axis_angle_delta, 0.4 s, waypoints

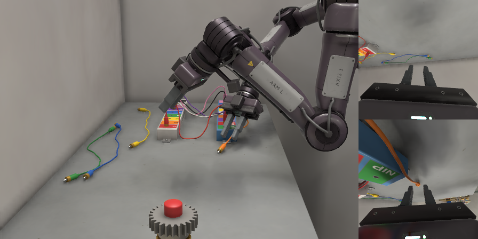R 383 104 44, 15 68 -72, -98 21 0, 27. L 435 392 198, 64 0 -77, 0 100 0, 27. Base. Camera -12 1230 437, 43 -86 -28, -90 -44 -1

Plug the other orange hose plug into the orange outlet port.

right position: 0.4 3.6 -2.9; rotation: 0.08 -0.01 1.00 3.2
left position: 0.0 0.0 0.0
base: 0.0 0.0 0.0
